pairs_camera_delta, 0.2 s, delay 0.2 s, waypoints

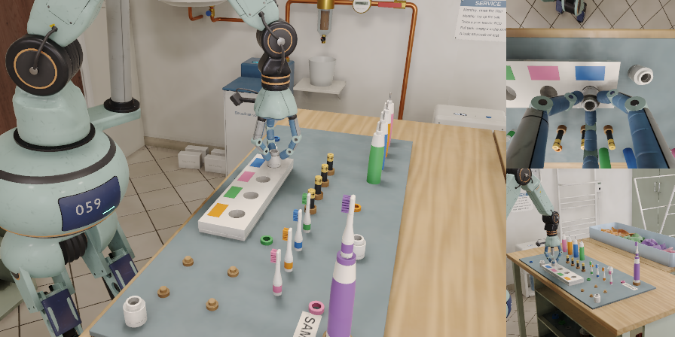R 48 -36 1049, 1 90 43, 76 -29 58, 24, tips 0 -21 145, 17 9 145, -16 10 145. Base. Camera 486, 0 -90 -43

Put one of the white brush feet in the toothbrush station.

position x=+0 y=+12 z=+6 rotation rx=-0.1 ry=-0.5 rz=+0.2 grip=-14 thumb thumb_x=+0 thumb_y=+14 thumb_z=-6 index index_x=-18 index_y=-8 index_z=-9 middle middle_x=+15 middle_y=-11 middle_z=-9
